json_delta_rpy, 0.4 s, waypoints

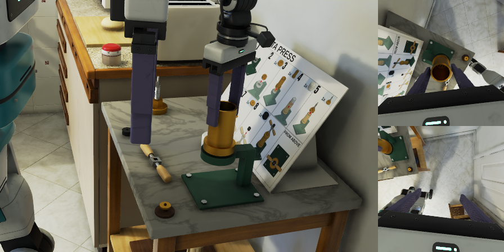R 393 -344 372, 0 0 -100, 0 -100 0, 128. L 552 18 199, 0 0 -100, -65 -76 0, 68. Base. Camera 416 -943 658, 6 89 -45, 100 -3 8

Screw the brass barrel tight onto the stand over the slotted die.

{"right": {"position": {"x": -0.1, "y": 0.0, "z": 0.0}}, "left": {"position": {"x": -0.1, "y": -0.2, "z": 0.0}, "rotation": {"roll": 0.0, "pitch": 0.0, "yaw": 28.9}}}
